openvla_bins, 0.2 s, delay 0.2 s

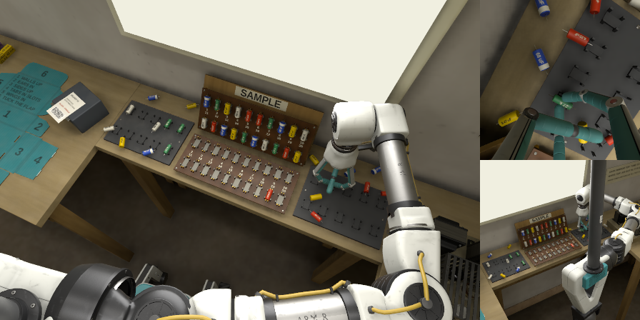R 268 62 928, 11 50 86, -40 82 -42, 37, tips 0 53 154, 10 4 199, -10 4 199. Base. Camera 873, -2 -47 -88

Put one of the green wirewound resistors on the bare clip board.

128 125 123 128 128 128 32 128 128 128 128 128 128 128 128 128 128 128 128
